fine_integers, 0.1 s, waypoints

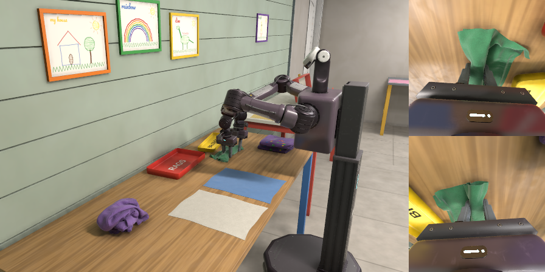R 521 -81 796, 0 15 -99, -100 1 0, 27. L 522 37 796, 0 -16 -99, 100 -1 0, 28. Base. Camera -280 1641 1486, 49 -82 -31, -86 -51 0
52113,-8064,79641,-21335,21462,1590,2727,52183,3666,79644,21439,21303,-1756,2831,0,0,0

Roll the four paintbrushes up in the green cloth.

52062,-8023,79634,-21459,21417,1700,2501,52201,3568,79599,21503,21376,-1804,2643,-21,3,0
